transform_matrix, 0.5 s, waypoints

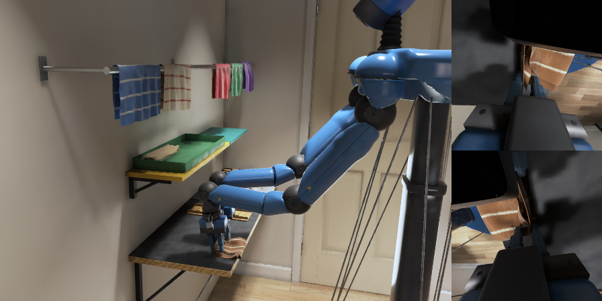R 575 2 789, -14 9 -99, 99 -2 -14, 22. L 572 114 790, -14 -8 -99, -99 2 14, 22. Base. Camera 213 1439 1468, 24 -95 -22, -97 -25 2
right matrix: 0.030 0.990 -0.137 0.575 0.996 -0.019 0.087 0.002 0.083 -0.139 -0.987 0.789; gripper: 0.022
left matrix: -0.009 -0.990 -0.140 0.572 -0.996 0.021 -0.084 0.114 0.086 0.138 -0.987 0.790; gripper: 0.022
base: 0.000 0.000 0.000

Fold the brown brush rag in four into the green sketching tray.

right matrix: 0.024 0.998 -0.062 0.579 0.996 -0.018 0.089 0.002 0.087 -0.064 -0.994 0.817; gripper: 0.028
left matrix: -0.014 -0.998 -0.065 0.576 -0.996 0.020 -0.082 0.113 0.083 0.064 -0.995 0.818; gripper: 0.028
